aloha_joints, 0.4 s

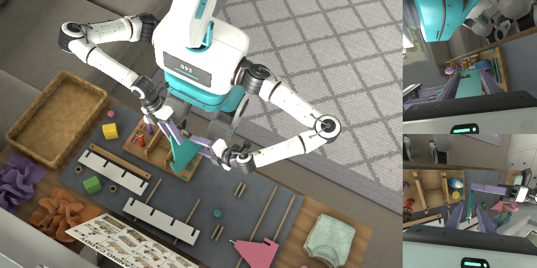R joints 118 26 -101 119 -73 47 100, 356 73 223, 9 53 -84, 13 83 54, 40. L joints 107 79 -122 125 -37 52 7, 305 137 149, -14 -83 -55, 9 54 -84, 59. Torso joints 292. Base. Camera 904 443 1583, -40 -20 -89, -49 87 3
[1.867, 1.387, -2.131, 2.181, -0.652, 0.915, 0.127, 0.46, 2.059, 0.457, -1.770, 2.079, -1.276, 0.827, 1.743, 0.32, 0.292, 0.000, 0.000, 0.000]

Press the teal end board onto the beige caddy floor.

[1.866, 1.388, -2.130, 2.181, -0.651, 0.915, 0.124, 0.37, 2.059, 0.457, -1.770, 2.080, -1.277, 0.826, 1.743, 0.00, 0.292, 0.000, 0.000, 0.000]
